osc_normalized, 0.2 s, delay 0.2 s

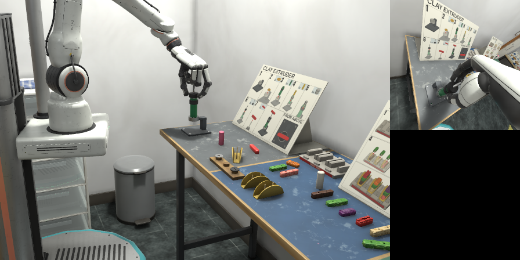R 534 165 175, -2 -1 -100, 86 -52 -1, 43, tips 21 34 177, 34 98 178, 9 99 178, -14 57 94, -31 56 84. Base. Camera 278 -1434 549, 15 94 -32, 99 -16 1

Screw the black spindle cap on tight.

[-0.004, 0.001, -0.006, 0.001, 0.008, 0.317, 0.37, 0.000, 0.000, 0.000, 0.000, 0.000, 0.000, 0.000, 0.000, 0.000, 0.000, 0.000, 0.000, 0.000, 0.000, 0.000, 0.000, 0.000, 0.000]
